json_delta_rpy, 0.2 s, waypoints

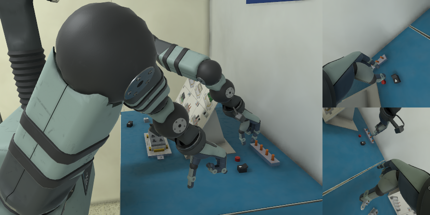R 409 -50 144, 1 0 -100, 94 34 1, 60, tips 12 -10 103, 13 89 104, 5 37 63, -8 34 56. L 600 141 117, -1 0 -100, -97 -25 1, 11, tips 13 -23 105, 13 -55 106, 5 -36 63, -8 -33 55. Base. Camera 248 -554 517, 11 93 -35, 99 -14 -6

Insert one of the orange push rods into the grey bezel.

{"right": {"position": {"x": 0.0, "y": -0.2, "z": 0.0}, "rotation": {"roll": 0.0, "pitch": 0.0, "yaw": -0.1}, "grip": 0.74, "thumb": {"thumb_x": 0.1, "thumb_y": -0.1, "thumb_z": 0.0}, "index": {"index_x": 0.3, "index_y": -0.1, "index_z": 0.1}, "middle": {"middle_x": 0.0, "middle_y": 0.0, "middle_z": 0.2}, "ring": {"ring_x": 0.2, "ring_y": -0.2, "ring_z": 0.2}}, "left": {"position": {"x": 42.5, "y": 11.8, "z": -23.7}, "rotation": {"roll": 0.0, "pitch": -0.4, "yaw": 6.2}, "grip": 0.14, "thumb": {"thumb_x": -0.2, "thumb_y": 0.0, "thumb_z": 0.0}, "index": {"index_x": -0.2, "index_y": -0.2, "index_z": 0.0}, "middle": {"middle_x": -0.1, "middle_y": -0.8, "middle_z": -0.4}, "ring": {"ring_x": 0.0, "ring_y": 0.1, "ring_z": 0.0}}}
